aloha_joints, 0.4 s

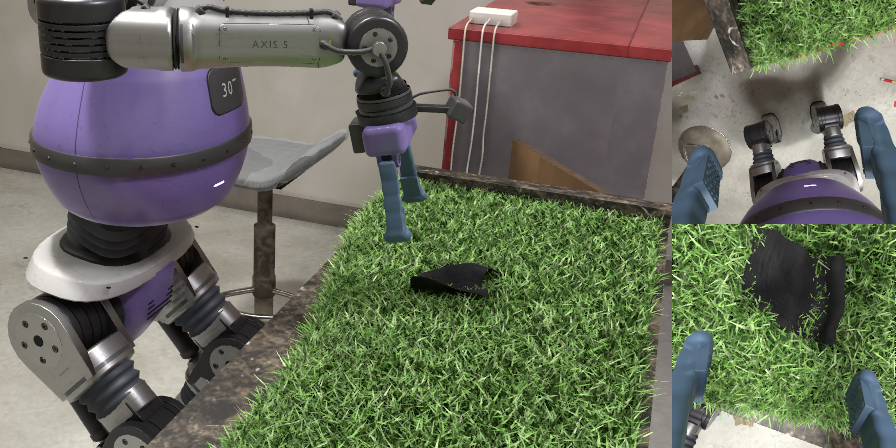R joints 89 55 -89 82 90 -77 20, 595 -373 916, 21 11 -97, 12 -99 -8, 100. L joints 101 4 -84 84 -80 98 -99, 443 -45 1020, 0 0 -100, 0 -100 0, 100. Torso joints 182. Camera 862 -1368 1303, -31 88 -37, 94 35 4
[1.755, 0.075, -1.461, 1.468, -1.399, 1.711, -1.726, 1.00, 1.559, 0.964, -1.551, 1.425, 1.563, -1.339, 0.351, 1.00, 0.182]

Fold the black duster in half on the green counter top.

[1.753, 0.075, -1.460, 1.469, -1.401, 1.711, -1.726, 1.00, 1.642, 0.902, -1.648, 1.398, 1.532, -1.312, 0.368, 1.00, 0.182]
